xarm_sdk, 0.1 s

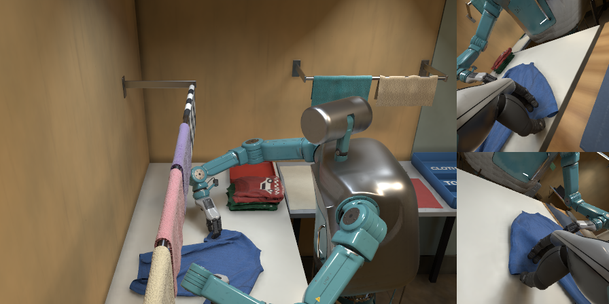R 524 -121 15, -1 3 -100, -49 87 3, 30, tips 15 24 124, 21 69 125, 4 69 125. L 488 234 15, -1 -3 -100, 37 93 -3, 27, tips 15 -26 124, 21 -68 125, 4 -68 125. Base. Camera 453 1142 986, 1 -89 -45, -100 -1 0
right.set_servo_cartesian([523.7, -120.6, 15.1, 178.2, 0.4, -150.8])
right.set_gripper_position(262)
right.move_thumb(15.3, 24.2, 124.0)
right.move_index(21.1, 68.7, 124.8)
right.move_middle(4.2, 68.8, 124.8)
left.set_servo_cartesian([487.6, 233.7, 15.4, -178.1, 0.2, 158.2])
left.set_gripper_position(237)
left.move_thumb(15.5, -26.0, 124.2)
left.move_index(21.3, -67.5, 125.1)
left.move_middle(4.2, -68.1, 125.2)
base.move(0.0, 0.0, 0.0)

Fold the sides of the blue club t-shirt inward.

right.set_servo_cartesian([523.0, -119.8, 12.2, 177.9, 0.2, -150.7])
right.set_gripper_position(33)
right.move_thumb(16.3, 43.2, 119.0)
right.move_index(20.1, 57.7, 121.8)
right.move_middle(4.3, 62.8, 122.8)
left.set_servo_cartesian([487.5, 233.1, 12.5, -178.0, 0.1, 158.2])
left.set_gripper_position(4)
left.move_thumb(16.5, -45.0, 119.2)
left.move_index(20.3, -56.5, 122.1)
left.move_middle(4.2, -61.1, 123.2)
